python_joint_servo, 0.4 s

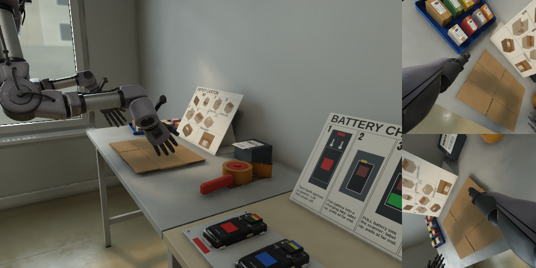R joints -2 27 96 73 -60 73, 481 -253 166, 20 97 -11, 55 -20 -81, 28, tips 55 104 74, 30 140 101, 5 153 102, -20 145 97, -44 122 85. L joints -7 15 108 46 -73 73, 435 205 147, 7 -92 -39, -58 -35 74, 28, tips 57 -103 74, 30 -140 101, 5 -153 102, -20 -145 98, -44 -119 89. Torso joints 605. Base. Camera 82 -1255 434, 49 83 -26, 86 -51 1
right.servo_j([-0.042, 0.466, 1.676, 1.276, -1.055, 1.281])
right.gripper.move(0.028)
right.move_thumb(0.055, 0.104, 0.074)
right.move_index(0.030, 0.140, 0.101)
right.move_middle(0.005, 0.153, 0.102)
right.move_ring(-0.020, 0.145, 0.097)
right.move_little(-0.044, 0.122, 0.085)
left.servo_j([-0.119, 0.270, 1.886, 0.810, -1.265, 1.273])
left.gripper.move(0.028)
left.move_thumb(0.057, -0.103, 0.074)
left.move_index(0.030, -0.140, 0.101)
left.move_middle(0.005, -0.153, 0.102)
left.move_ring(-0.020, -0.145, 0.098)
left.move_little(-0.044, -0.119, 0.089)
torso.move(0.605)
base.move(0.000, 0.000, 0.000)

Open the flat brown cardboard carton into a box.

right.servo_j([0.101, 0.473, 1.497, 1.304, -1.158, 1.335])
right.move_thumb(0.056, 0.103, 0.074)
right.move_index(0.030, 0.143, 0.097)
right.move_ring(-0.021, 0.145, 0.097)
right.move_little(-0.045, 0.122, 0.086)
left.servo_j([0.097, 0.109, 1.653, 0.790, -1.274, 1.429])
left.move_index(0.030, -0.143, 0.097)
left.move_middle(0.005, -0.153, 0.101)
left.move_ring(-0.021, -0.145, 0.098)
left.move_little(-0.045, -0.122, 0.085)
